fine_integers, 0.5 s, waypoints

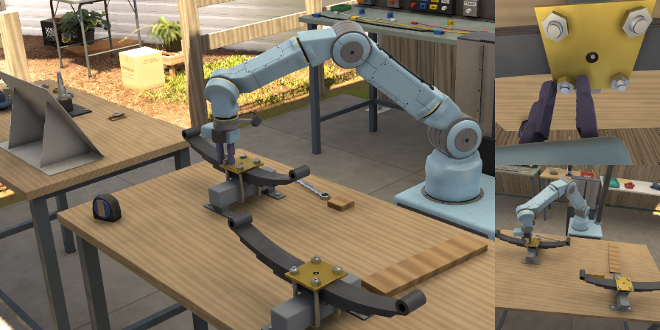R 577 -323 125, 0 0 -100, -17 99 0, 25. Camera 1645 1115 824, -57 -73 -37, -77 64 -7
57662,-32318,12526,-2619,31287,4,2495

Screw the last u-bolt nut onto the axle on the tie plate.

56709,-33184,12525,-18490,25407,-7,2440
